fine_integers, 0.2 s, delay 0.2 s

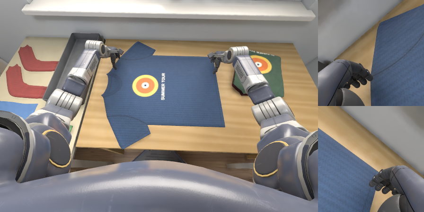R 677 -308 43, 0 0 -100, 100 -1 0, 75, tips 15 2 124, 21 92 126, 4 92 125, -12 93 122, -28 94 108. L 679 303 42, 0 0 -100, -100 0 0, 75, tips 15 -2 125, 21 -92 126, 4 -92 125, -12 -93 121, -28 -94 107. Base. Head 3 66. Camera 95 3 690, 41 2 -91, 5 -100 0
67676,-30788,4251,22262,22141,-33,7494,1513,197,12428,2068,9182,12556,416,9199,12525,-1218,9292,12153,-2774,9380,10754,67892,30342,4207,22156,-22263,-75,7480,1532,-193,12455,2058,-9154,12555,421,-9192,12518,-1216,-9282,12146,-2757,-9410,10736,0,0,0,526,11437

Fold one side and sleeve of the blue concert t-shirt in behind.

67721,-30843,3536,22271,22135,-33,7487,1519,202,12426,2071,9219,12572,411,9201,12524,-1222,9272,12154,-2773,9381,10770,68033,30365,3494,22155,-22264,-80,7519,1547,-158,12453,2065,-9161,12560,417,-9249,12516,-1221,-9262,12148,-2744,-9434,10769,-3,15,-3,526,11437
